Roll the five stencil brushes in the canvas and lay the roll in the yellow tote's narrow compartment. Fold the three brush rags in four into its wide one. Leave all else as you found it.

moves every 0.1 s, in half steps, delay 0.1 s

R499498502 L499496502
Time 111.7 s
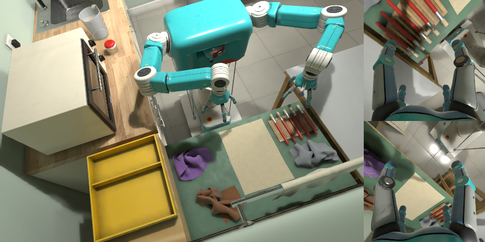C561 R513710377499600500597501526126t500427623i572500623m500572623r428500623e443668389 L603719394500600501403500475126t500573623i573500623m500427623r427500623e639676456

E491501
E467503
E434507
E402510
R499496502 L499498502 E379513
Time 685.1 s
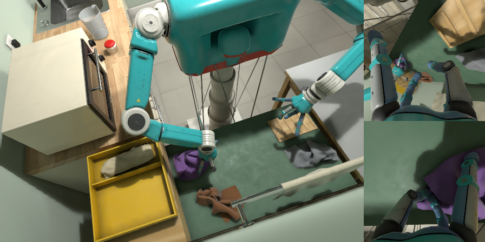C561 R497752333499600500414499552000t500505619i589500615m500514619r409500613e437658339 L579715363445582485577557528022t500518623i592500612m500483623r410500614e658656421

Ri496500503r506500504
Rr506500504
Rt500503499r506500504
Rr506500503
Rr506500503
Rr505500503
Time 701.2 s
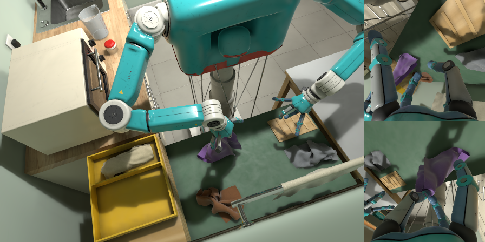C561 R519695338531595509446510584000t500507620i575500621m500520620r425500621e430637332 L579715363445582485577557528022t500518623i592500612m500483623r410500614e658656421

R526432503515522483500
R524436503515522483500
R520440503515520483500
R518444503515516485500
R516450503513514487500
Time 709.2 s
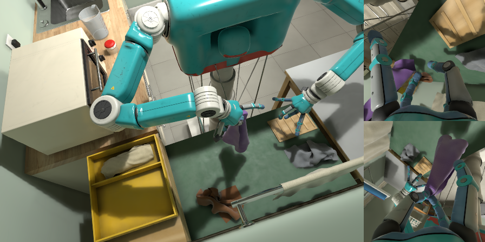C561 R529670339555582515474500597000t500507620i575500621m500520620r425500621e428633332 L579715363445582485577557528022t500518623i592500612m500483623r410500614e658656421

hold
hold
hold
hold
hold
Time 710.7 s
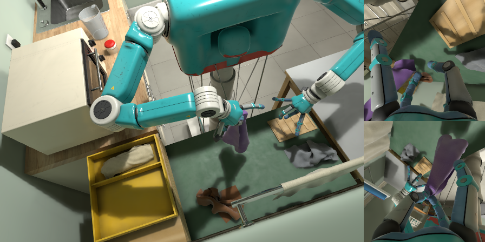C561 R529670339555582515474500597000t500507620i575500621m500520620r425500621e428633332 L579715363445582485577557528022t500518623i592500612m500483623r410500614e658656421

hold
hold
hold
hold
hold
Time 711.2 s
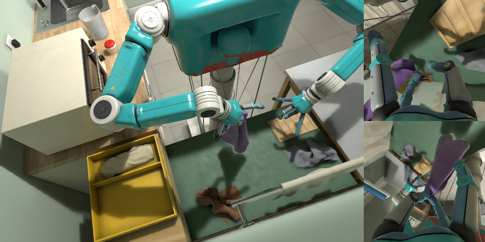C561 R529670339555582515474500597000t500507620i575500621m500520620r425500621e428633332 L579715363445582485577557528022t500518623i592500612m500483623r410500614e658656421

hold
hold
R500496502504508502500 L498498502494504498500t500507500m500492500
R500496502508516502500 L498498502488508495500t500509500m500491500
R500498502510518502500 L498498502486510495500
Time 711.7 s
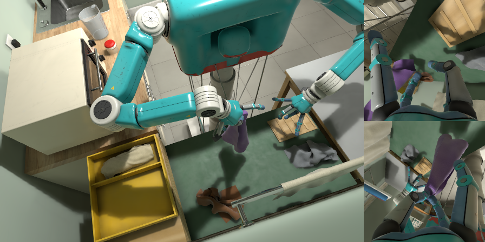C561 R529669339555582514480497598000t500507620i575500621m500520620r425500621e428633332 L579715363445582483579557523031t500523623i592500612m500478623r410500614e659656422

R500498500510518504500 L498496502486510495500
R500498502510518504500 L496496504486512495500
R500498502512520505500 L496498504484512495500
R500498502512520505500 L496498502482512495500
R500496502512520505500 L496498502482512493500
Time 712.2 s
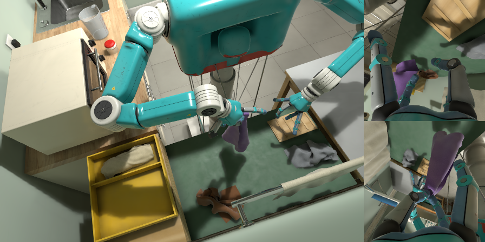C561 R529670339554583513498486599000t500507620i575500621m500520620r425500621e428633332 L578715363447581477583556506040t500527623i592500612m500474623r410500614e659656423

R500496502514522505500 L496498502482512493500
R500498502514524507500 L494498502482514495500
R500498502514524507500 L494498504482514493500
R500498502516526505500 L494498504480514493500
R500498502516528507500 L492498504478516493500
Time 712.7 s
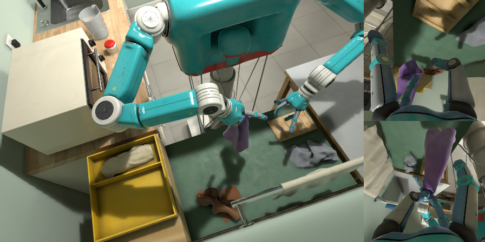C561 R529670339553584512522473594000t500507620i575500621m500520620r425500621e429634332 L577715363448580469585550486040t500527623i592500612m500474623r410500614e659657425

R498498502516528507500 L492498504476518493500
R500498502516528507500 L492498504476518493500
R500498502518530507500 L492500504476516491500
R500498500518530507500 L490500504476516491500
R500498500518530507500 L490498504476518493500
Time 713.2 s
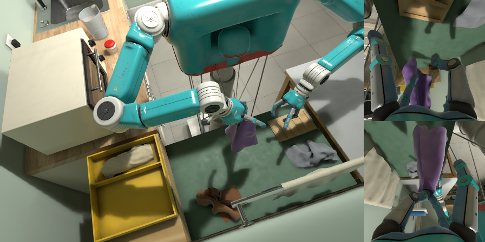C561 R529670339550586511549461578000t500507620i575500621m500520620r425500621e430634331 L574715363448576460584538462040t500527623i592500612m500474623r410500614e658658428

R500498502518532507500 L490498504476518493500
R500498502518532507500 L490500504474518491500
R500498502518530507500 L488500503474518491500
R500498502518530507500 L488500503476518493500
R500498500518532507500 L488500503476518493500
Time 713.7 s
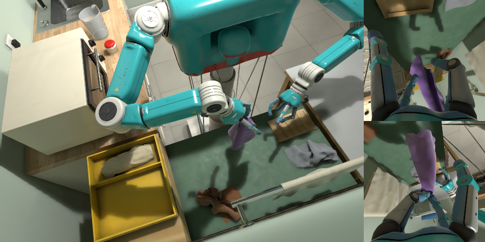C561 R529670339548587511572454552000t500507620i575500621m500520620r425500621e432634331 L571716364446569452578520440040t500527623i592500612m500474623r410500614e658660430

R500498500518530507500 L490500504476518493500
R500498502518528507500 L490500504476518493500
R500500502516528507500 L490500502478516493500
R500500500512522507500 L488498503484508495500
R500502502508514504500 L490500504490502498500
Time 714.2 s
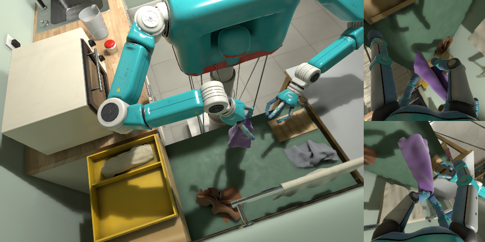C561 R529671339545588512585453524000t500507620i575500621m500520620r425500621e433635330 L568716364443562446569502428040t500527623i592500612m500474623r410500614e656662432

R500504502504510502500 L490500504494496500500
R500506502504508502500 L488500501498494502500
R500508502504506502500 L488502503498494502500
R500510500502504502500 L490504504498494502500
R500510500502504502500 L488502503498494502500
